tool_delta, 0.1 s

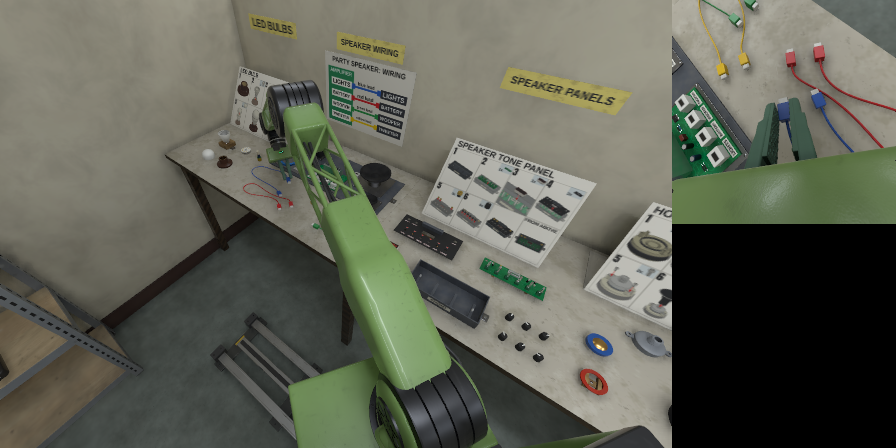R -197 730 917, 26 73 -64, -93 0 -37, 15. Base. Camera 785, 0 74 68, 100 0 0

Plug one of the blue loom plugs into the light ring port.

R504498486494485508485 B500500500
